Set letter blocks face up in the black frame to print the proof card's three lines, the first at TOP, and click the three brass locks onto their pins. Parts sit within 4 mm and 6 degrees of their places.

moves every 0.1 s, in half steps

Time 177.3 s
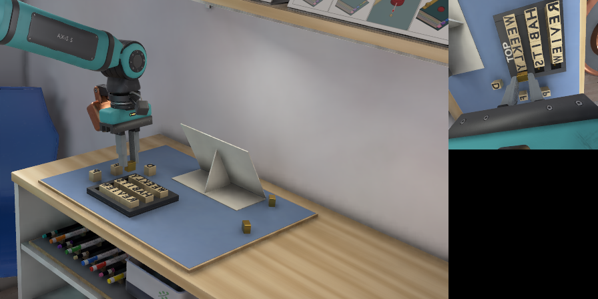C521 R455660631510599490430500429021

R499516501
R499522501
R499524499
R499524499
R499520499
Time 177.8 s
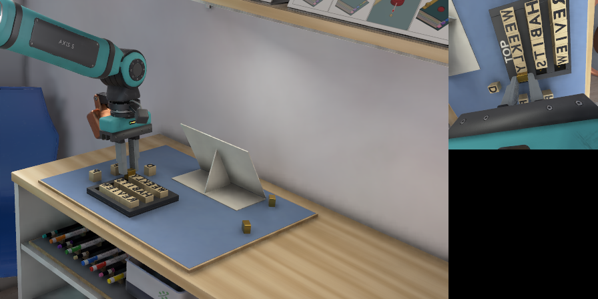C521 R455666632510599490430500429021

R499516499
R499510499
R499506499
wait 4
R499504499
R500510497
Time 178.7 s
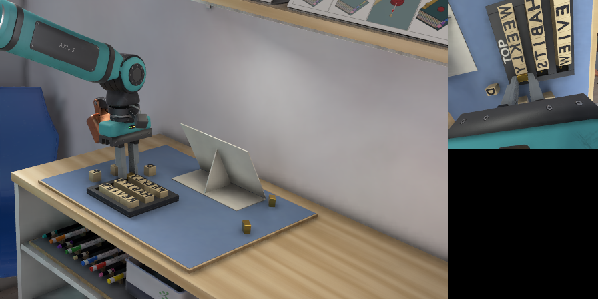C521 R455668632510599490430500429021

R500516497
R500520497
R500522497
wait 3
R500514497
R500506497
R499502499
R499498499
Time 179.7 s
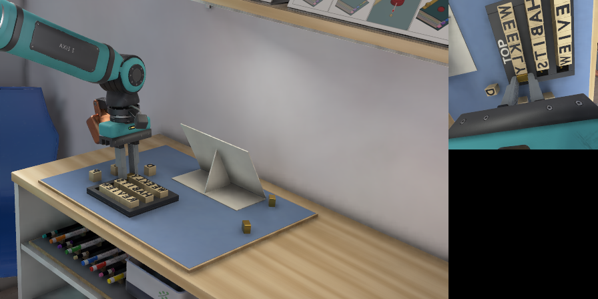C521 R455668632510599490430500429021

hold
hold
R499496499
R499494499
hold
hold
R499494499500500500510
R499494499500500500508
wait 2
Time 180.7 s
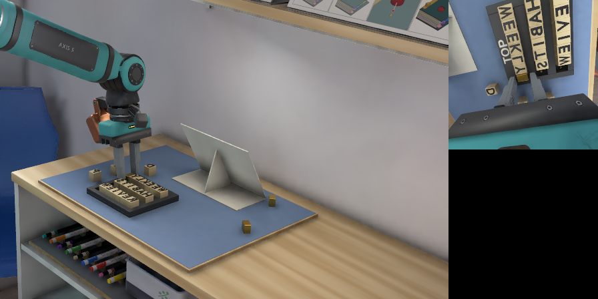C521 R455668632510599490430500429029

hold
hold
R499480499
R501466496500502500500
R512456486503514500500
R527462473504530499500
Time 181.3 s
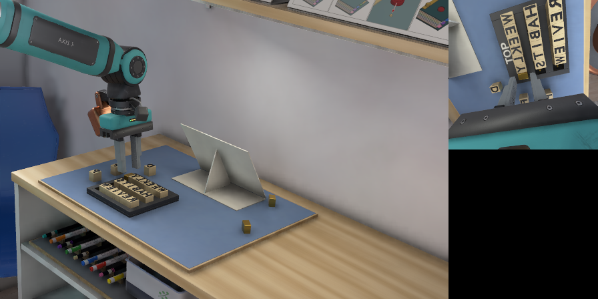C521 R456663631509599491427501432029

R551472452508552497500
R570482434511572497500
R585488419512586497500
R591490410514594497500
R596490408514598497500
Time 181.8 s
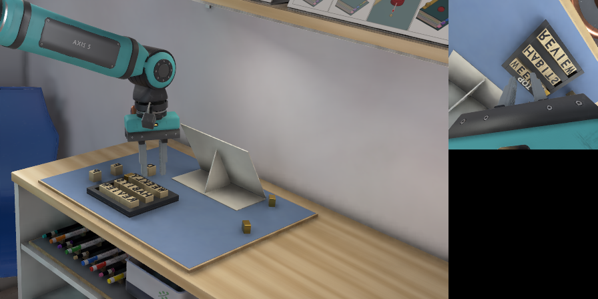C521 R472659616507600495402506482029

R595490407513600497500
R595492408512600499500
R594492408512600499500
R594492408510600500500
R595494409509600501500
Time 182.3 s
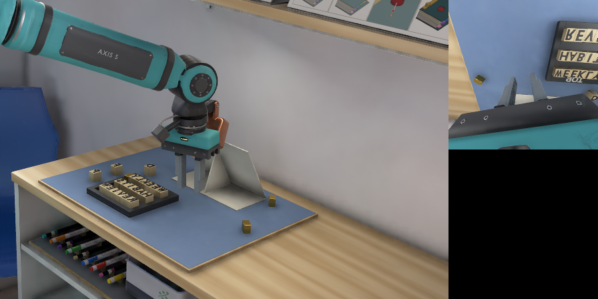C521 R492658596504600500416504554029

R599500417508600502500
R602504426505598504500
R599508446503590506500
R590512464499578504500
R573516483498558504500
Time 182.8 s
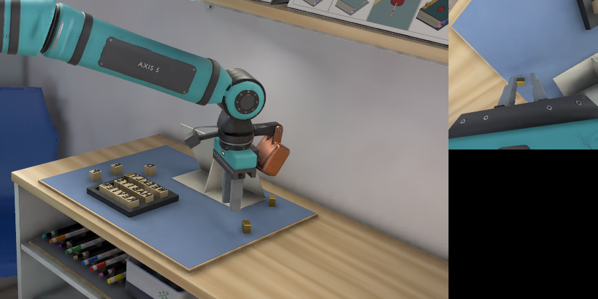C521 R512659584501600502463499593029

R552520493497540503500
R530518497498524501500
R515514499
hold
hold
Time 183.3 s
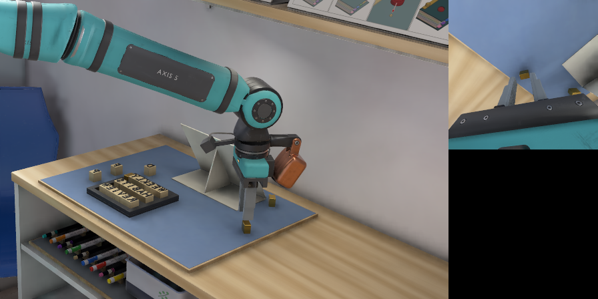C521 R519663583500600500481500598029

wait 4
R496498501
hold
hold
hold
R498502502
R498508502
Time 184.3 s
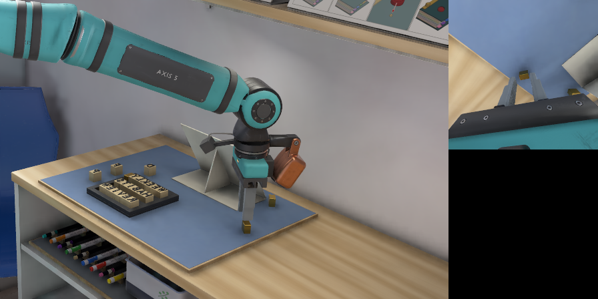C521 R519663583500600500481500598029

R498518502
R498522502
R498524500
R498520500
R498512500
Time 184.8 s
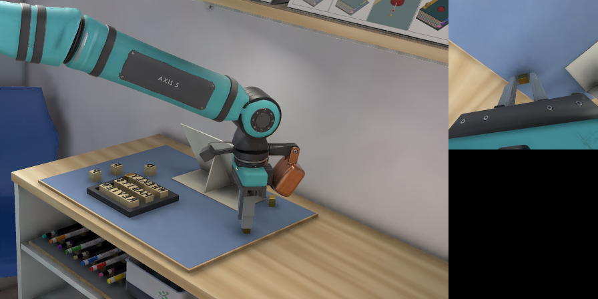C521 R519668583500600500481500598029

R498506500
hold
hold
R498498500500502500471
hold
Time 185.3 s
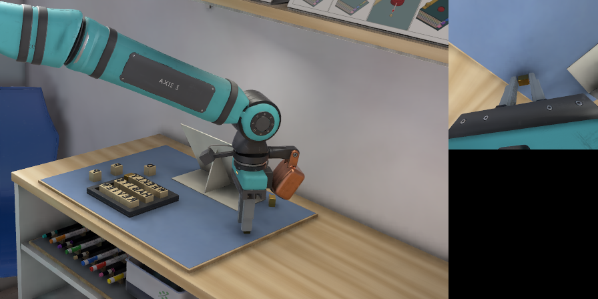C521 R519669583500600500481500598021

hold
hold
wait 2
R498486500
R496474499
R496458499
